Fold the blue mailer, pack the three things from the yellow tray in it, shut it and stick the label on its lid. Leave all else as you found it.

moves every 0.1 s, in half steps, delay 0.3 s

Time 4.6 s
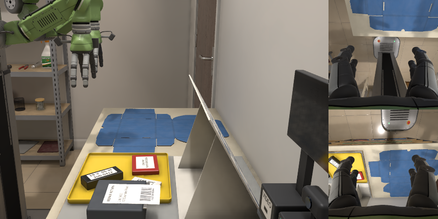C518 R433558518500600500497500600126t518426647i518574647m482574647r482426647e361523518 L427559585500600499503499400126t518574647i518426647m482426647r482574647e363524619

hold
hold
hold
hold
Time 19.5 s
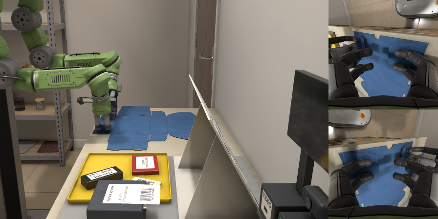C518 R442609558497582557497442582043t518470631i518529630m482529630r482470631e366554517 L441608580502582443497558582044t518530631i518470631m482470631r482530631e363554616

R572462463484500499500t500499499 L569460541516500501500t500501499
R576482454481500500500 L572482550519500500500
R577498448479502498500 L573498557522500500500
R578506446478502497500 L573506560522500500500
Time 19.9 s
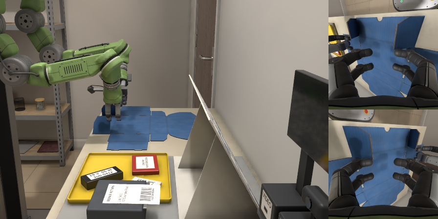C518 R457597552498587550497450587043t518471631i518529630m482529630r482470631e382551518 L456596587502586450497550586043t518529631i518470631m482470631r482530631e378551617

R577508445478500497500 L573510560523500501500
R576512447477500499500 L573512557524500499500
R571522453477500499500 L567522551523500498500
R564536461478500497500 L562536543520500499500
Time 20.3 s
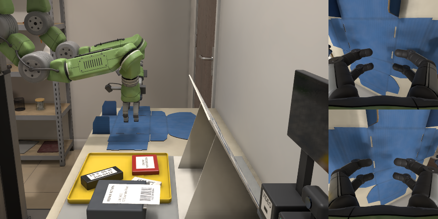C518 R473597541499593538497462592043t518470630i518529630m482529630r482470631e394548518 L471597598501592462496538592044t518530630i518470631m482470631r482530631e391548618

R556552470481500497500 L554552535520500499500
R548568479482500498500 L546566525520500499500
R532564488485500497500 L532562514516500498500
R512544496 L512544503
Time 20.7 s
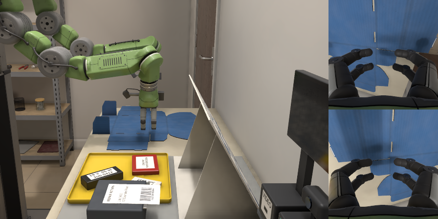C518 R488604531498597523497477597043t518470630i518529630m482529630r482470631e410544517 L486604609500597476496524597044t518530630i518470631m482470631r482530631e407544619

R499522502 L499524497
R494510506 L494510494
R495504511 L496504488
R496502517 L498502482
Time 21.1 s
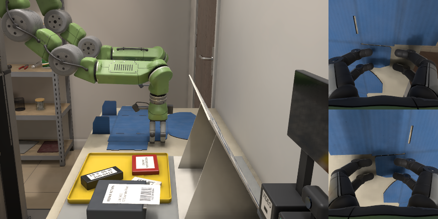C518 R495616529498599515496485599043t518470630i518529630m482529630r482470631e418542518 L492616612500599485497515599044t518530630i518470631m482470631r482530631e415542619

R498502518 L499502483
Lr500500501
R498500506503500499500 L497500493497500501500
R498494506506500499500 L497494493496500499500t500497500
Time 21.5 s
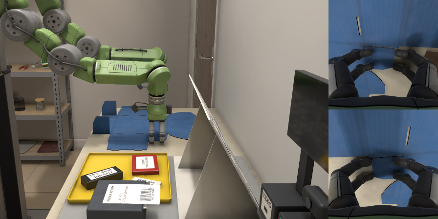C518 R494616531500599514496486599045t519468630i518529630m482529630r482469630e418542519 L492616610501599485497515599046t518532630i518470631m482470631r482531630e415542617

R498486506r500503500 L499486494496500499500t500496500r500497500
R499478509t500504500 L497480493t500495500
R498474511503500499500t500505499r500504500 L498474492497500501500t500494499r500496499
R497472512504500501500t500506499r500505500 L499470487496500499500t500493499r500495499
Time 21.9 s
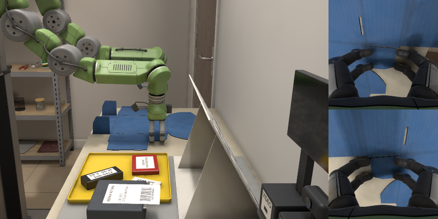C518 R494615532500599516496484599046t519467631i518529630m482529630r482468631e418542519 L491615609501599484496516599047t519533631i518470631m482470631r482533632e414543617

R498468518507500500500t500507498r500506499 L499468480493500500500t500492498r500495498
R498464525509500501500t500508498 L499466473490500501500r500494498
R497466534509500501500r500507498 L499466466488500500500t500491497
R497472541509500501500t500509497 L500472460t500491497r500494498
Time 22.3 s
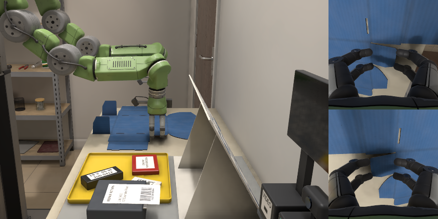C518 R494608533500598518496482598047t519466632i518529630m482529630r482467632e417542519 L492608608501598482496518598048t519534632i518470631m482470631r482533632e414542618

R496482543511500502500r500506499 L500482457493500500500t500491498r500495499
R496490543511500502500 L500488457490500501500t500494500r500497501
R496500538516500501500t500503501r500500502 L499500461483500501500r500500502
R496512531526500500500t500500502r500497503 L499512468473500501500t500500502r500503503
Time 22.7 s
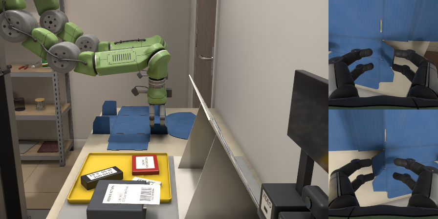C518 R494600540500597523497477597040t519473628i518529630m482529630r482474628e417540521 L492600601502597477497523597040t518527628i518470631m482470631r482526628e414540616

R496520531534500503500t500498504r500494505 L498520470466500501500t500503503r500506504
R496524536538500504500t500495505r500491506 L499522466462500499500t500506505r500509506
R500522540537500503500t499494504r500492504 L502522461462500499500t500507504r500508504
R500512540531500501500t499495502r500497500 L502514461469500499500t500505503r500503501
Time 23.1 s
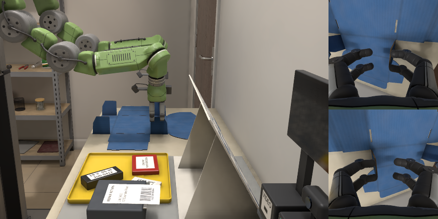C518 R493600547499592538497462592036t518477628i518529630m482529630r482477628e417540520 L492600594502592461497539592036t518523628i518470631m482470631r482523628e415540617

R494520539520500499500t500496501 L495520461479500498500t499504501r500501499
R491532535t500497500 L494530462t499503501
R494528524 L496528473t500502500
R498514511 Lt500501500
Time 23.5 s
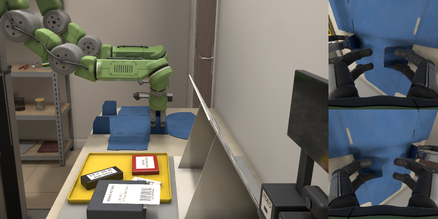C518 R494604556498583556497443582043t518471632i518529630m482529630r482470632e418541519 L493604586501582443497557582043t518529632i518470631m482470631r482530632e415541618

Lt500500499
Lt500500499
R498502499503500499500 Lt500500499
Rt501500499 Lt501499499
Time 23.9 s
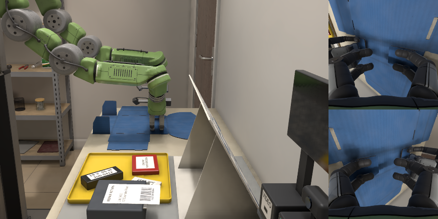C518 R493609560498582558497442582044t518469631i518529630m482529630r482470631e419542520 L492608581502581442497558581045t518531631i518470631m482470631r482530631e416542617

Rt501501499
hold
hold
R496500502
hold
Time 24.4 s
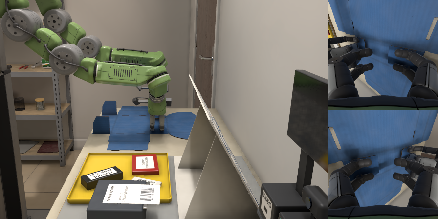C518 R493609560498581558497442581044t519470630i518529630m482529630r482470631e419542520 L493609581502581442497558581044t519530630i518470631m482470631r482530631e416542617

hold
hold
R471470490496500499500 L477468506510498499500
R447440479491500499500t499500501 L455438514519498500500t499500501
R440436468490500501500e439520494 L437440512524500499500
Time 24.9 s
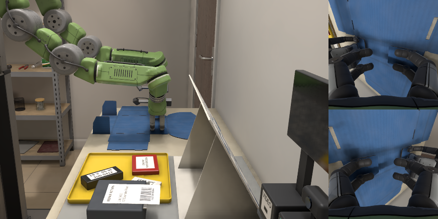C518 R493609560498581558497442581043t519470630i518529630m482529630r482470631e419542520 L492609581502581442497558581044t519530630i518470631m482470631r482530631e416542617

R443450455488500500500e455516492 L430464504528500501500
R456478435486500500500e467508488 L425496494532500502500e444522483
R467500419483500501500e475504486 L427524488534502503500t501500500e443528482
R473512410482500502500e478506486 L441550488529502503500e455524485
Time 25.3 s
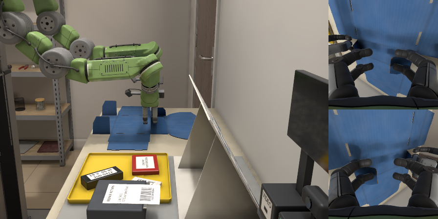C518 R485599556499584554497446584043t518470631i518529630m482529630r482470631e408546519 L485600584503588452497548588044t518530631i518470631m482470631r482530631e405545615

R472516408480500501500e481508485 L461566491521500502500e481508492
R469518408478500500500e488504492 L479570496512500500500e487514494
R471518409478500500500e480508487 L490560501e497510498
R472522415478500500500e492506495 L497534501501500498500e501508498
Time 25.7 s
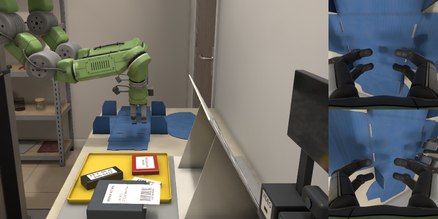C518 R476598537499591542497458591043t518470631i518529630m482529630r482470631e399548515 L469606582501597476496524597044t519530631i518470631m482470631r482530631e392550611

R478530424479500498500 L497514501
R488550435477500499500
R496564447477500499500 Lt499502502r500502502
R500552471486500500500
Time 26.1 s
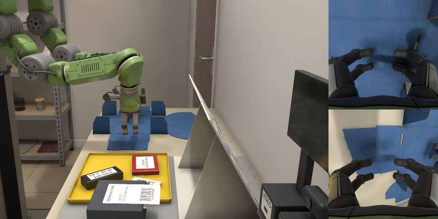C518 R471602519499596529497471596043t518470631i518529630m482529630r482470631e396549513 L467615582502598480496520598042t519529629i518470631m482470631r482529629e391551611

R500532493 Lt499503503
R501514506
R500506512498500499500 Lr500503503
R498504518 Lt500504504
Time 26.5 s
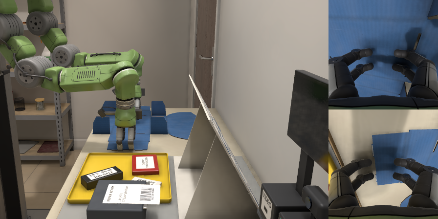C518 R469614508500599517497483599043t518470631i518529630m482529630r482470631e394552513 L467615582502598481496519598042t518528629i518470631m482470631r482529629e392551611

R497504522t501500500
R499504516 Lr500504503
Lt500504504
R499498509504500501500 Lt500504504
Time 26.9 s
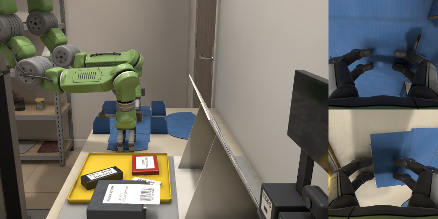C518 R469616510500599515497485599043t518470631i518529630m482529630r482470631e394552514 L467615582502598481496519598042t518529629i518470631m482470631r482529630e392551611

R499490509t500503500 Lt500505504r500504503
R499480509r500503499
R499476509t500505499
R501494496
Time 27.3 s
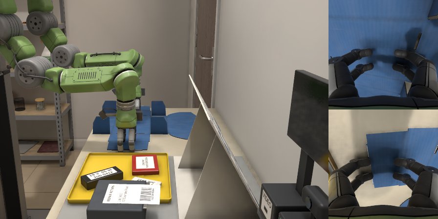C518 R470615511500599515496485599046t519467631i518529630m482529630r482468631e394552514 L467615582502598481496519598043t518529630i518470631m482470631r482529630e392551611

R500516481499500502500t500506498r500504499
R501520484497500501500r500501499
R501516498t500499500r500500501 Lt500505504
R500510514r500499500
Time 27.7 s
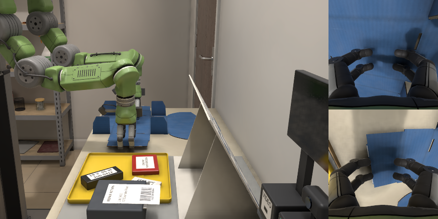C518 R469613510500599516496484599044t519469631i518529630m482529630r482470630e394552513 L467615582502598481496519598043t518530630i518470631m482470631r482530631e392551611

R499500523 Lr500505503
R498494518503500499500
R500488512504500501500t499500500r500501500
R499480509504500501500 Lt500505504r500504502
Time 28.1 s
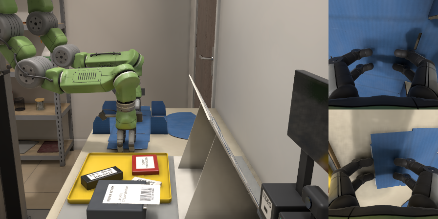C518 R470616510500599515496485599043t519471630i518529630m482529630r482470630e394552514 L467615582502598481496519598043t518529630i518470631m482470631r482530631e392551611

R500474512504500501500t499503499 Lr500504502
R500472514506500502500t500504499r500504500
R501470517507500500500t500505499
R499470523r500506500
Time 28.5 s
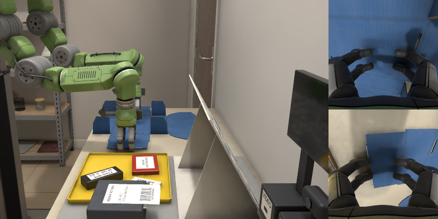C518 R469614511500599517496483598046t518467631i518529630m482529630r482467631e394552514 L468615582502598481496519598044t518530631i518470631m482470631r482530631e392551611

R499470528506500502500t500506498 L494516501
R500468533511500502500t501507497r500506499
R498466539513500502500
R498460547519500500500r500505500
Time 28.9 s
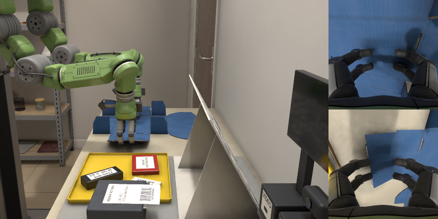C518 R469607513500598520496480598046t518467632i518529630m482529630r482467631e394550514 L468615582502598481496519598044t518531631i518470631m482470631r482531631e392551611

R498452551523500501500t500505499 Lr500502501
R499446557525498502500t500503500 Lt500504503
R497448563525498502500r500500501
R498454573521500502500t500500501r500499501
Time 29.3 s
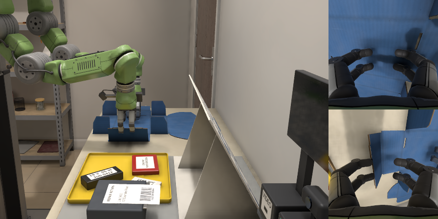C518 R469599520500596529497471596042t519472630i518529630m482529630r482472629e394548514 L468615582502598481496519598044t518530631i518470631m482470631r482531631e392551611

R498464580516500501500r500497500 L494516501
R498478583512500500500t499499500r500497500 Lt500504504
R497492577507500500500t499499500r500497500
R497498548504500501500t499498500
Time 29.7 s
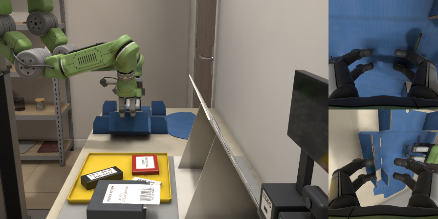C518 R468587536499589545497455589040t519473630i518529630m482529630r482473631e394545516 L468615582502598481496519598044t518530630i518470631m482470631r482530631e392551611

R499496516502500501500 Lt500504504
R502476494496500499500t500498500
R502452487490500501500
R501442484487500501500
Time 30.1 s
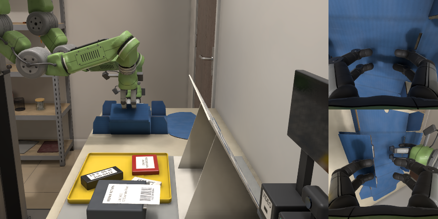C518 R468585549499587549497451587041t518472630i518529630m482529630r482470630e393545518 L468615582502598481496519598044t519530630i518470631m482470631r482530631e392551611

R500446486487500501500t501500501
R501466491491500499500
R502488497 Lr500502502
hold
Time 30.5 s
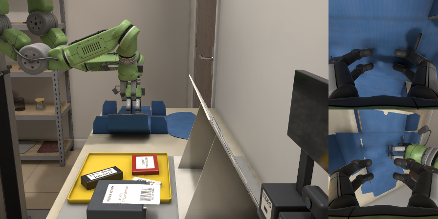C518 R468576547499590544497456590043t518470630i518529630m482529630r482469631e395541518 L468615582502598481496519598044t519530630i518470631m482470631r482530631e392551611

hold
hold
hold
hold
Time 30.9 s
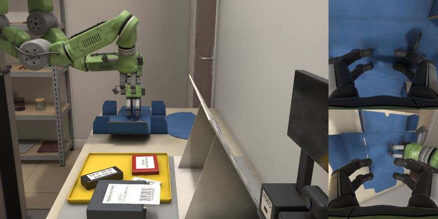C518 R468572545499592540497460592043t519470631i518529630m482529630r482469631e396538518 L468615582502598481496519598043t519530630i518470631m482470631r482530631e392551611

R501502503
hold
hold
Lt499505504r500503502
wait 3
Lt500505504
hold
hold
R499528531493500500500 L493480517
R499558559486500500500 L492446538
R497570560484498502500 L495440562t501500500r500500499
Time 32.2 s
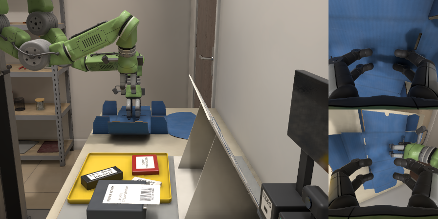C518 R468572545499592540497460592043t519470631i518529630m482529630r482469631e396538518 L468615582502598481496519598044t518530630i518470631m482470631r482530631e392551611

R493576543486500500500 L493460579496500499500t500497497r500498498
R492586526488500497500 L493478591494500501500t500496496
R495590511489500498500 L494490597
R498594503491500499500 L496494598497500501500
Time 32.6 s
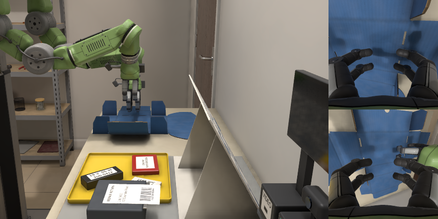C518 R469582554498595533496467594043t519470631i518529630m482529630r482469631e396542522 L467607590501598480496520598048t518534634i518470631m482470631r482532632e390551613

R499596502492500497500 L496498598497500501500
R499584502494500498500 L496504590
R498568499 L494516582503500499500
R498538499 L495540566512500500500
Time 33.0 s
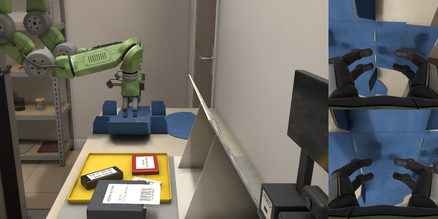C518 R468605558498597523496476597043t519470631i518529630m482529630r482469631e394549524 L466604613501597476496524597044t518530630i518470631m482470631r482531631e389550620

R496516499499500497500 L495558552519500500500
Rt500498501 L499550528514500500500
R494514498502500501500t499498502r500499502 L503532507
Rt499497502 L503516495
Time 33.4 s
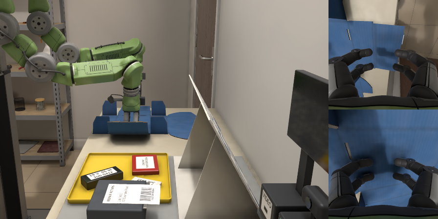C518 R468615558499598520496480598042t519472629i518529630m482529630r482471629e395550524 L465610630501598480496520598044t518530630i518470631m482470631r482531631e390551622

Rr500498502 L500506488
Rt500496503r500498503 L499500483
Rr500497503 L500500478
L500500486
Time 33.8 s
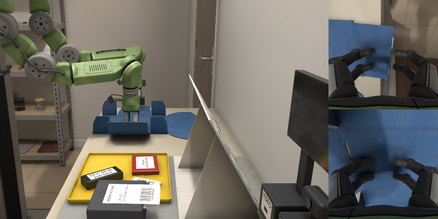C518 R468615558500598519496481598042t518472629i518529630m482529630r482471629e395550525 L465616632501599484496516599044t518530630i518470631m482470631r482531631e390552622

Rt500496503r500497503 L498498492500500500500
Rt500496504 L500494493498500499500t500497500r500498500
L500488493496500499500r500497500
Rt500495504r500497503 L500478493t500496500
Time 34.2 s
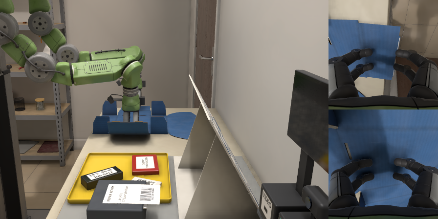C518 R468615558500598519496481598042t518471629i518529630m482529630r482471630e395550525 L465616629501599484496516599046t518532630i518470631m482470631r482532631e390552622

Rr500497503 L500476493t500495499r500496499
L498494506502500501500
Rt500495504r500497503 L500516519504500501500t500495499r500496499
L500522514
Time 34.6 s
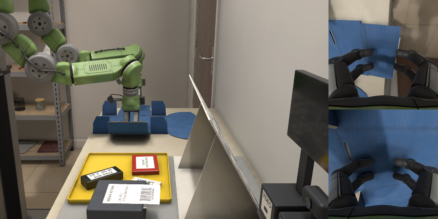C518 R468615558500598519496481598043t518471630i518529630m482529630r482470630e395550525 L465613629501599483496517598046t518533632i518470631m482470631r482532631e390551622

L501516503t500500499r500501500
Rr500496503 L499510487t500502500
Rt500494504 L500500478500500500500
L499492483497500501500
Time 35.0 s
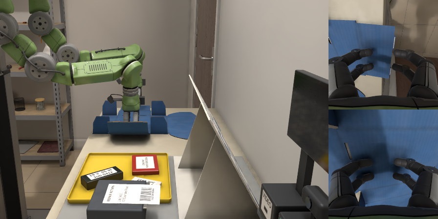C518 R468615558500598519496481598042t518471630i518529630m482529630r482471630e395550525 L465615632501599485496515599041t518528631i518470631m482470631r482528630e390552622

Rr500496503 L500486488496500499500r500499500
L501480491496500499500
Rt500494504 L500474488496500499500r500497500
L500472486496500499500t500496499r500496500
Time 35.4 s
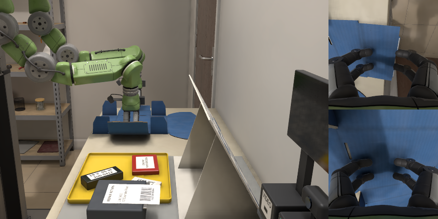C518 R468615558500598519496481598043t518471631i518529630m482529630r482470631e395550525 L465615629501599484496516599046t518532631i518470631m482470631r482532631e390552622

L499472483494500501500
L501470477494500501500t500495499r500495499
L501470472493500500500t500494499r500494499
L502468468490500501500
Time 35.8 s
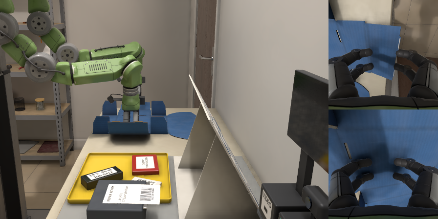C518 R468615558500598519496481598043t518470631i518529630m482529630r482470631e395550525 L465610628501598481497519598047t518533631i518470631m482470631r482533631e390551622

L501466462486500500500t500494499r500494499
L501460455481500500500r500495499e503494499
L501452451477500499500e504494501
Rr500497502 L501446443476500501500
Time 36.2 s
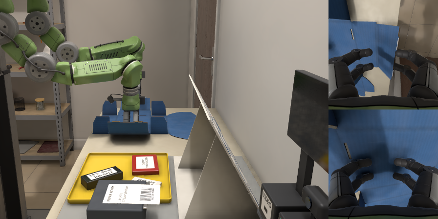C518 R468615558500598519496481598044t518470631i518529630m482529630r482469631e395550525 L465603624501597477496523597044t518531630i518470631m482470631r482531631e390549621

Rt501494503 L504446436476500501500r500499500
Rr500497502 L503456426478500500500t500500501r500501500
L504464421484500499500r500503501
L503478418488500500500t501501501
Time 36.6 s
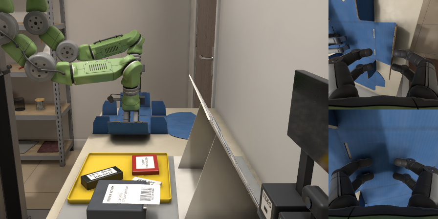C518 R468615558500598519496481598043t518470631i518529630m482529630r482470631e395550525 L465593614502593462496538593041t518527630i518470631m482470631r482527630e390547621

Rt500495503r500498501 L503490423t501501500
L501498451t500502500
L499496483t500502500r500501500
L499474504503500499500
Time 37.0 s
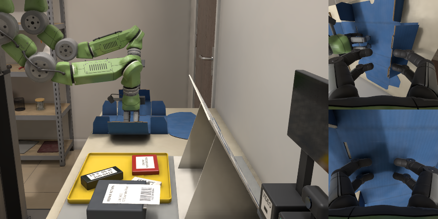C518 R469615558500598519496481598043t519470631i518529630m482529630r482470631e395550525 L466585595502587451497549587042t519528631i518470631m482470631r482529631e390545618

Rt499494503 L499452516509500501500t500501500r500501500
L499442516513500502500
Rt499494504r500497502 L498444513514500500500
L499466509
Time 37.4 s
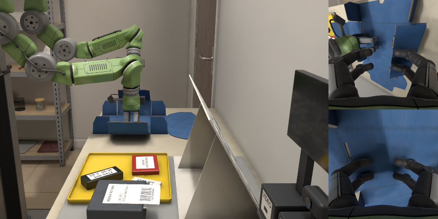C518 R468615558500598519496481598043t519470630i518529630m482529630r482470630e395550525 L466582591502588452497548588044t519530631i518470631m482470631r482530631e390544618

Rt500494504 L501488503
hold
hold
hold
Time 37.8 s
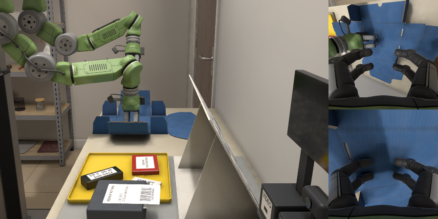C518 R468615558500598519496481598043t518470630i518529630m482529630r482470630e395550525 L466572595503591459496541591044t519530630i518470631m482470631r482530631e392539617

hold
L499502497
hold
hold
hold
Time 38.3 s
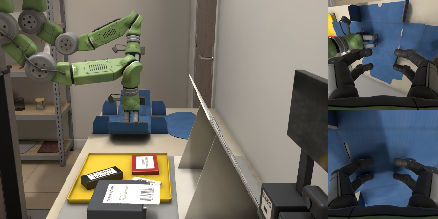C518 R468615558500598519496481598043t518470630i518529630m482529630r482470630e395550525 L466572595502591459496541591044t519530631i518470631m482470631r482530631e392539617

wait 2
Rt500493504
Rt500493505
Rr500496503
hold
R495510497 L497504498501500498500t500496500i500503500m500503500r500497500
R498476496502500501500 L479518498510498485500t500491500i500508500m500508500r500492500
R504434493497500501500r500497502 L458532501517494470500t500498499i500502499m500502499r500498499
R518406488t500501499r500501499 L446538503519492464500t500494498i500510496m500510496r500490496
